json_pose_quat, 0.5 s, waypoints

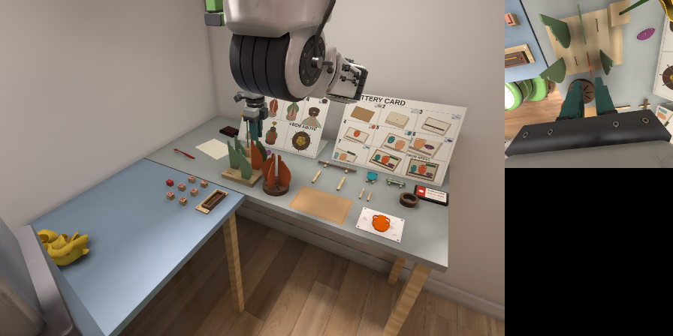R 673 393 981, 0 0 -100, 97 23 0, 23. Base. Camera 10 -271 1452, 58 60 -55, 71 -71 -4
{"arm": {"position": [0.673, 0.393, 0.981], "rotation": [0.001, -0.619, -0.786, 0.000], "gripper": 0.023}, "base": [0.000, 0.000, 0.000]}

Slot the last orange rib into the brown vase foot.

{"arm": {"position": [0.673, 0.393, 0.923], "rotation": [0.001, -0.619, -0.785, -0.002]}}
